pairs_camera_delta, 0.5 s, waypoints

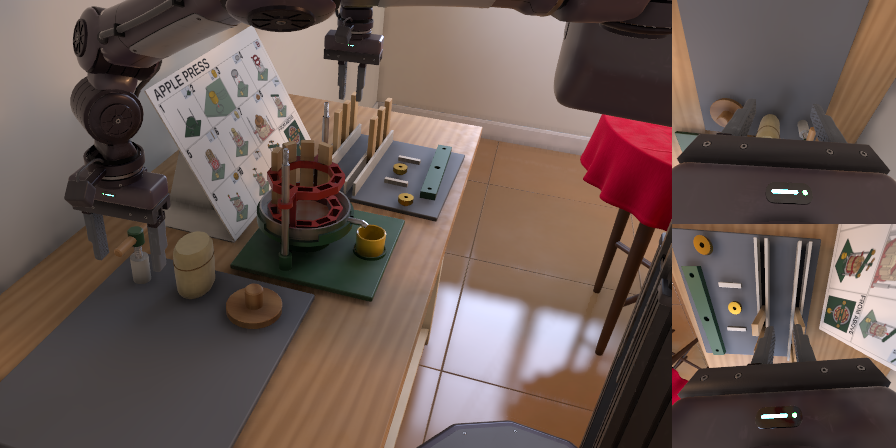R 30 -268 1302, -5 84 54, -98 -15 14, 24. L -275 41 844, -5 83 55, -97 -18 17, 74. Base. Camera 663, 5 -84 -55

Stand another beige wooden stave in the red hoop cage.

R: position x=-26 y=+8 z=+44 rotation rx=-0.2 ry=+6.9 rz=+4.1 | L: position x=+0 y=+1 z=+0 rotation rx=+0.3 ry=-0.5 rz=-0.5 | base forward=+0 left=+0 turn_left=+0.0
